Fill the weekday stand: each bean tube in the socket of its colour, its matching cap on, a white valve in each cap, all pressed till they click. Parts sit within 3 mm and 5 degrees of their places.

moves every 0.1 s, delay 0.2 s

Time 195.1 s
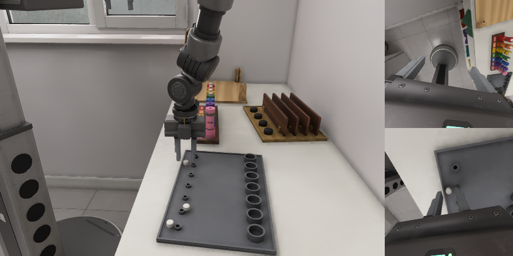C525 R497612436500600500600500494031e518486414 L427517573500600500585500448110e377406574

R499503500
hold
hold
R500499500500500500469
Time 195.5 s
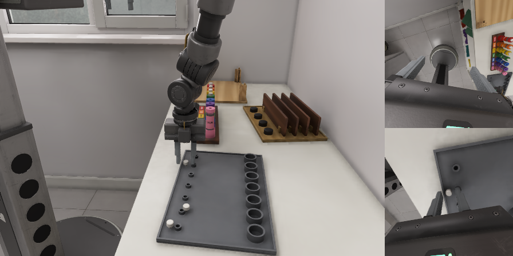C525 R497614436500600500600500494031e517487415 L427517573500600500586500448110e377406574

hold
hold
hold
hold
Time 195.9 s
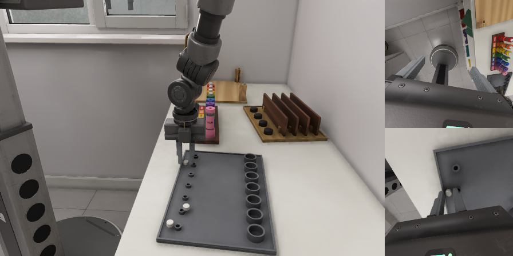C525 R497613436500600500600500494014e518487415 L427517573500600500586500448110e377405574

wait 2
R500495500
R500489501
R503478508
R505469518
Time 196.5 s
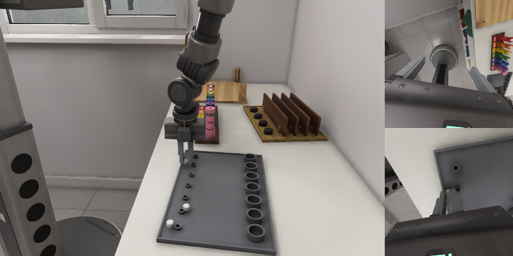C525 R497611436500600500600500494014e518485414 L427517573500600500586500448110e377405574

R509466529
R512467537
R513468542
R513469542
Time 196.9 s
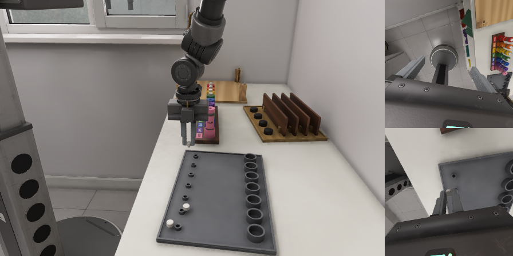C525 R500598447500600500600500494014e519478413 L427517573500600500586500448110e377406574

R513470542
R514471543
R514476545
R515483547
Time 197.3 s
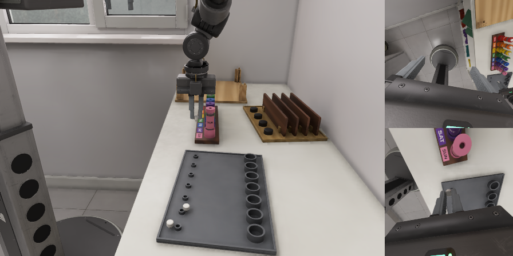C525 R506585465500600500600500494014e521478418 L427517573500600500586500448110e377405574

R516491550
R516496551e510514543
R516499551
R516499548
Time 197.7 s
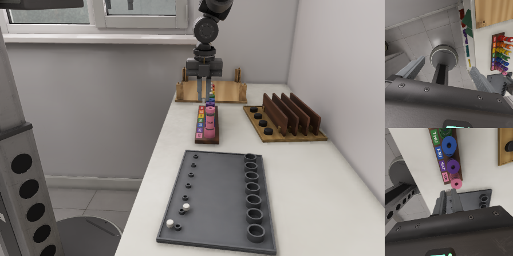C525 R512580485499600500600501494014e525484433 L427517573500600500586500448110e377405574

R511503538
R508506527
R504507514
R502506505
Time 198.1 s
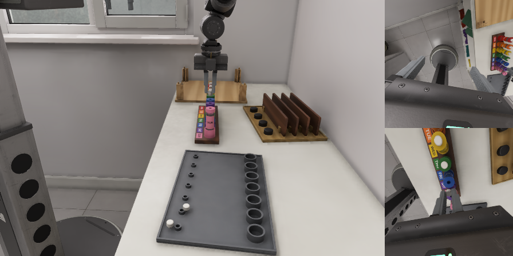C525 R517581502500600500600500494014e526488447 L427517573500600500586500448110e377405574

hold
hold
hold
hold
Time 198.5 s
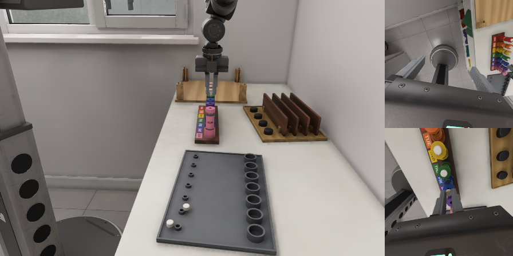C525 R518583503500600500600500494014e526489449 L427517573500600500585500448110e377405574

R499502500
R499504500
R499505499
R500506499
R500506500
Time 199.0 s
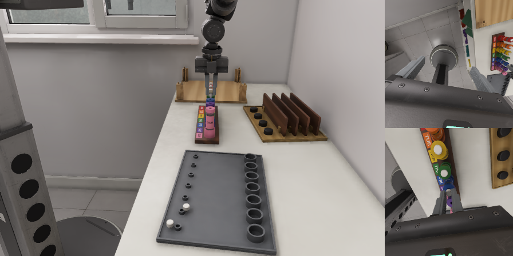C525 R518584503500600500600500494014e526490449 L427517573500600500586500448110e377406574

R500506500
R500507500
R499507500
R499505500
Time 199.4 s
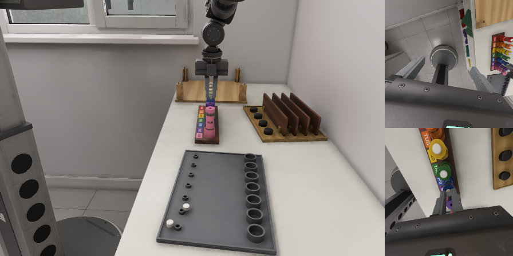C525 R518587503500600500600500494014e526491449 L427517573500600500586500448110e377405574

hold
hold
R500503500
R500500500500500500515
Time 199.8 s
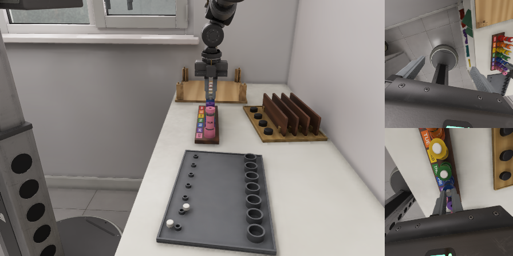C525 R518587503500600500600500494014e526491449 L427517573500600500586500448110e377406575

hold
R500500500
hold
hold
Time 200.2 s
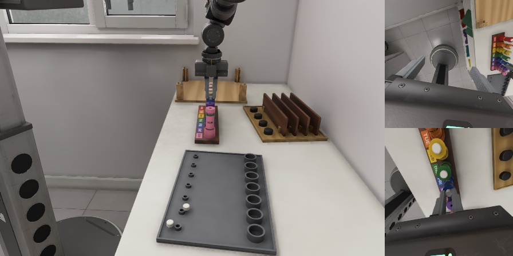C525 R518587503500600500600500494027e526491449 L427517573500600500585500448110e377406574

R500495500
R500492500
R500491500
R500494500
